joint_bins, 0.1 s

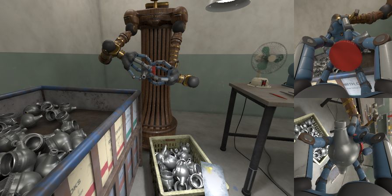R joints 34 48 -64 84 96 -82 3, 690 32 972, -20 82 -54, 86 41 30, 82, tips 0 -49 178, 53 -2 178, -1 52 178, -48 1 178. L joints -24 21 47 79 91 -102 27, 694 72 974, 15 -96 25, -94 -6 34, 83, tips 0 55 178, 48 -2 178, -1 -48 178, -61 -3 179. Torso joints 357. Camera 1604 204 1070, -94 -17 -29, -18 98 0

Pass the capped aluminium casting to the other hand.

128 128 128 128 128 128 128 88 128 128 128 128 128 128 128 128 128 128 128 128 128 128 128 128 128 128 128 119 128 131 128 132 128 128 128 125 128 125 128 128 128
